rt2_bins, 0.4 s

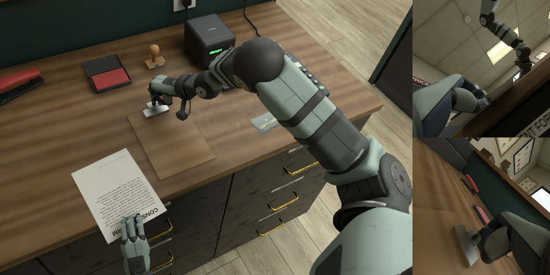R 595 -436 908, 35 -2 -94, 91 -22 35, 0, tips 18 37 68, 15 37 104, 5 37 62, -8 34 55. L 504 -107 882, 51 -85 -13, -10 10 -99, 0, tips 13 -35 105, 18 -42 106, 3 -43 104, -11 -43 103. Camera 296 184 1641, 13 -60 -79, -95 -30 6

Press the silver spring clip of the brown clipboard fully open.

0 129 129 118 128 128 128 255 128 128 128 128 128 128 128 128 128 128 128 128 128 128 128 128 128 128 255 128 128 128 128 128 128 128 128 128 128 128 128
